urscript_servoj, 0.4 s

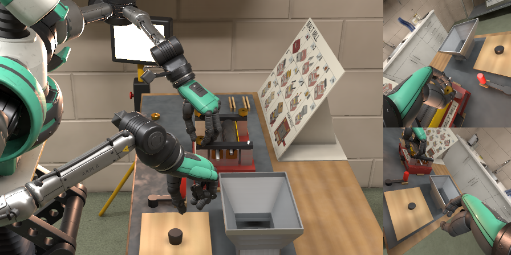R joints -24 82 41 132 88 -64 3, 415 -270 203, 0 0 -100, 82 57 0, 18, tips 15 31 124, 23 63 125, 6 64 125, -10 40 66, -21 39 60. L joints 96 57 -92 128 61 -58 44, 451 71 147, 0 -2 -100, -81 58 -1, 15, tips 19 -33 124, 24 -62 125, 6 -64 125, -10 -41 57, -22 -41 51. Torso joints 214. Base. Camera 385 -1152 858, 3 87 -49, 100 -4 0
servoj([-0.4170, 1.4285, 0.7197, 2.3064, 1.5442, -1.1086, 0.0525]) # right
rq_move(208) # right
set_thumb([0.015, 0.031, 0.124]) # right
set_index([0.023, 0.063, 0.125]) # right
set_middle([0.006, 0.064, 0.125]) # right
set_ring([-0.010, 0.040, 0.066]) # right
set_little([-0.021, 0.039, 0.060]) # right
servoj([1.6702, 0.9871, -1.6011, 2.2293, 1.0698, -1.0041, 0.7642]) # left
rq_move(214) # left
set_thumb([0.019, -0.033, 0.124]) # left
set_index([0.024, -0.062, 0.125]) # left
set_middle([0.006, -0.064, 0.125]) # left
set_ring([-0.010, -0.041, 0.057]) # left
set_little([-0.022, -0.041, 0.051]) # left
set_torso([0.214])
set_base([0.000, 0.000, 0.0000])

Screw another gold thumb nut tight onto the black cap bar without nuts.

rq_move(206) # right
set_little([-0.022, 0.039, 0.060]) # right
servoj([1.6735, 0.9930, -1.6023, 2.2138, 1.1163, -0.9722, 0.6737]) # left
rq_move(253) # left
set_thumb([0.014, -0.055, 0.115]) # left
set_index([0.022, -0.051, 0.121]) # left
set_middle([0.006, -0.053, 0.121]) # left
set_ring([-0.010, -0.043, 0.056]) # left
set_little([-0.021, -0.042, 0.051]) # left
set_base([0.000, 0.000, 0.0001])
